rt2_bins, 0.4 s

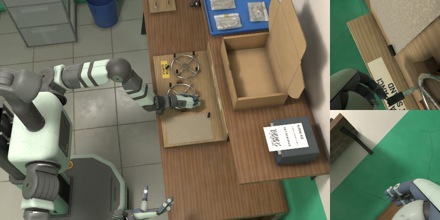R 476 -232 247, 45 89 10, 89 -44 -11, 81, tips 13 -10 103, 18 89 104, 3 90 105, -11 90 102. L 644 251 83, 51 72 -46, -84 54 -8, 10, tips 15 -24 91, 14 -56 91, 6 -36 61, -8 -34 54. Base. Camera 525 -617 1634, -1 46 -89, 100 -4 -3

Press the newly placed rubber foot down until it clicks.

0 128 128 128 128 128 128 0 128 128 128 128 128 128 128 128 128 128 128 128 120 134 131 128 128 128 221 128 128 128 128 128 128 128 128 129 128 128 128 128 128 128
